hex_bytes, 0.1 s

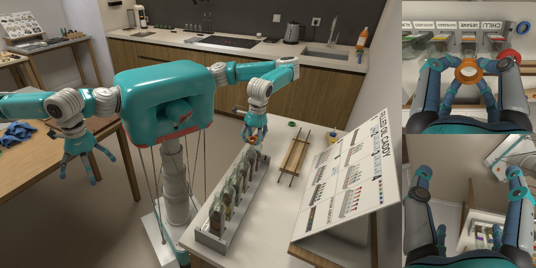R -350 487 540, 0 100 1, 87 0 50, 126, tips 0 -73 123, 72 0 123, 0 72 123, -72 0 123. L 198 550 762, 0 100 0, -26 0 96, 36, tips 0 24 123, 24 0 123, 0 -25 123, -25 0 123. Base. Camera 1627, -1 57 82, 100 2 0

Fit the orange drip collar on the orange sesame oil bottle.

80080080080080080000080080080080080080080080080080080080080080180D800800800D57800800800800800800800800800800800800800800800
